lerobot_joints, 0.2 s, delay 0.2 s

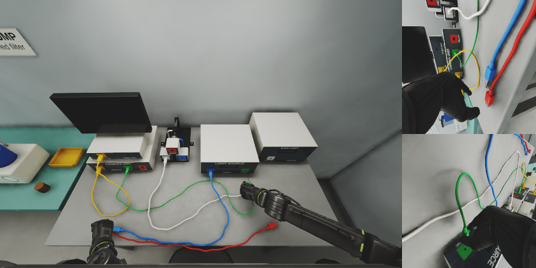R joints 4 54 -55 111 -1 -33 -40, 400 -219 902, 76 -30 -57, 2 90 -44, 2, tips 14 29 104, 13 48 106, 6 38 52, -8 36 47, -18 35 43. L joints -49 20 -3 117 -57 -49 33, 224 388 904, 3 76 -65, -100 5 0, 17, tips 13 -19 104, 13 -60 105, 5 -36 62, -8 -34 56, -18 -33 50. Torso joints 923. Base. Head 0 50. Camera 128 0 1589, 65 0 -76, 0 -100 0
{"right_j1.pos": 4.3, "right_j2.pos": 54.5, "right_j3.pos": -55.3, "right_j4.pos": 111.1, "right_j5.pos": -0.8, "right_j6.pos": -32.8, "right_j7.pos": -39.8, "right_grip.pos": 2, "right_thumb_x.pos": 13.5, "right_thumb_y.pos": 28.8, "right_thumb_z.pos": 104.5, "right_index_x.pos": 13.2, "right_index_y.pos": 48.2, "right_index_z.pos": 105.8, "right_middle_x.pos": 5.8, "right_middle_y.pos": 38.1, "right_middle_z.pos": 52.3, "right_ring_x.pos": -8.3, "right_ring_y.pos": 36.2, "right_ring_z.pos": 47.1, "right_little_x.pos": -18.4, "right_little_y.pos": 35.5, "right_little_z.pos": 43.0, "left_j1.pos": -49.1, "left_j2.pos": 20.2, "left_j3.pos": -2.6, "left_j4.pos": 116.8, "left_j5.pos": -56.7, "left_j6.pos": -48.8, "left_j7.pos": 32.9, "left_grip.pos": 21, "left_thumb_x.pos": 12.6, "left_thumb_y.pos": -19.0, "left_thumb_z.pos": 104.4, "left_index_x.pos": 13.2, "left_index_y.pos": -59.8, "left_index_z.pos": 105.1, "left_middle_x.pos": 5.1, "left_middle_y.pos": -36.3, "left_middle_z.pos": 62.3, "left_ring_x.pos": -8.3, "left_ring_y.pos": -34.0, "left_ring_z.pos": 55.5, "left_little_x.pos": -17.6, "left_little_y.pos": -33.3, "left_little_z.pos": 50.1, "t1.pos": 923.2, "forward.pos": 0.0, "left.pos": 0.0, "turn_left.pos": 0.0, "pan.pos": 0.0, "tilt.pos": 49.8}

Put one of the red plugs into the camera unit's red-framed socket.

{"right_j1.pos": 7.3, "right_j2.pos": 52.9, "right_j3.pos": -57.2, "right_j4.pos": 107.2, "right_j5.pos": 1.6, "right_j6.pos": -31.0, "right_j7.pos": -42.2, "right_grip.pos": 0, "right_thumb_x.pos": 15.0, "right_thumb_y.pos": 45.3, "right_thumb_z.pos": 99.0, "right_index_x.pos": 16.7, "right_index_y.pos": 30.7, "right_index_z.pos": 98.8, "right_middle_x.pos": 5.8, "right_middle_y.pos": 38.2, "right_middle_z.pos": 52.3, "right_ring_x.pos": -8.5, "right_ring_y.pos": 36.2, "right_ring_z.pos": 47.1, "right_little_x.pos": -18.1, "right_little_y.pos": 35.5, "right_little_z.pos": 43.0, "left_j1.pos": -49.1, "left_j2.pos": 20.2, "left_j3.pos": -2.6, "left_j4.pos": 116.8, "left_j5.pos": -56.7, "left_j6.pos": -48.8, "left_j7.pos": 32.9, "left_grip.pos": 21, "left_thumb_x.pos": 12.7, "left_thumb_y.pos": -19.1, "left_thumb_z.pos": 104.5, "left_index_x.pos": 13.1, "left_index_y.pos": -59.8, "left_index_z.pos": 105.1, "left_middle_x.pos": 4.8, "left_middle_y.pos": -36.6, "left_middle_z.pos": 62.1, "left_ring_x.pos": -8.4, "left_ring_y.pos": -34.1, "left_ring_z.pos": 55.0, "left_little_x.pos": -17.3, "left_little_y.pos": -33.3, "left_little_z.pos": 50.1, "t1.pos": 923.2, "forward.pos": 0.0, "left.pos": 0.2, "turn_left.pos": 0.0, "pan.pos": 0.0, "tilt.pos": 49.8}
